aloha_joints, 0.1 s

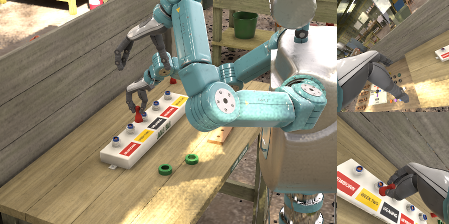R joints 49 18 -33 91 8 -94 48, 595 -205 144, 0 0 -100, 93 -36 0, 12, tips 16 32 124, 24 59 125, 6 60 125. L joints 115 45 -54 100 81 -114 49, 458 250 530, 0 0 -100, -100 0 0, 96, tips 15 12 123, 21 -106 124, 4 -106 125. Torso joints 332. Base. Camera 180 1476 1087, 15 -86 -48, -99 -16 -2
[2.009, 0.791, -0.940, 1.746, 1.408, -1.996, 0.851, 1.00, 0.015, 0.012, 0.123, 0.021, -0.106, 0.124, 0.004, -0.106, 0.125, 0.847, 0.307, -0.571, 1.585, 0.139, -1.647, 0.839, 0.13, 0.016, 0.032, 0.124, 0.024, 0.059, 0.125, 0.006, 0.060, 0.125, 0.332, 0.000, 0.000, 0.000]

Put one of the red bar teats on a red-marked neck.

[2.008, 0.792, -0.940, 1.746, 1.408, -1.996, 0.851, 1.00, 0.015, 0.012, 0.123, 0.021, -0.106, 0.124, 0.004, -0.106, 0.125, 0.941, 0.211, -0.614, 1.421, 0.166, -1.545, 0.755, 0.10, 0.015, 0.033, 0.124, 0.024, 0.058, 0.125, 0.006, 0.058, 0.125, 0.332, 0.000, 0.000, 0.000]
